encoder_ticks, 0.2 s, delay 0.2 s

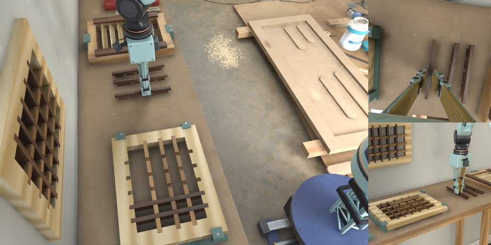R joints 30 57 81 0 42 150, 826 -453 41, 0 0 -100, 1 -100 0, 20. Torso joints 151. Camera 861 376 825, -14 -62 -77, -98 21 1
2385,2693,2973,2049,2525,3752,20,151

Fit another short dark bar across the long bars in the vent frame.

2385,2698,2973,2049,2521,3752,0,151
